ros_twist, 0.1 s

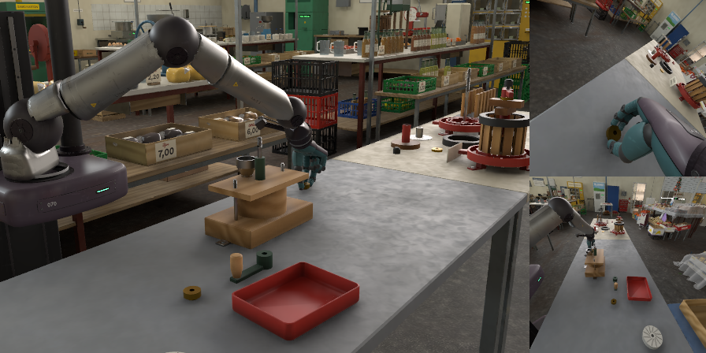R 342 587 17, 0 -1 -100, -17 99 0, 22, tips 15 26 124, 24 64 125, 6 63 125, -10 43 56, -22 42 51. Base. Camera 1155 -554 446, -62 74 -28, 77 64 -1

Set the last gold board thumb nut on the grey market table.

twist: {linear: {x: 0.002, y: 0.000, z: 0.009}, angular: {x: 0.00, y: 0.00, z: 0.00}}
gripper: {position: 0.020}
thumb: {thumb_x: 0.000, thumb_y: -0.035, thumb_z: 0.005}
index: {index_x: 0.001, index_y: 0.016, index_z: 0.001}
middle: {middle_x: 0.000, middle_y: 0.021, middle_z: 0.005}
ring: {ring_x: 0.000, ring_y: 0.000, ring_z: 0.000}
little: {little_x: 0.000, little_y: 0.000, little_z: 0.000}
cmd_vel: {linear: {x: 0.000, y: 0.000}, angular: {z: 0.00}}
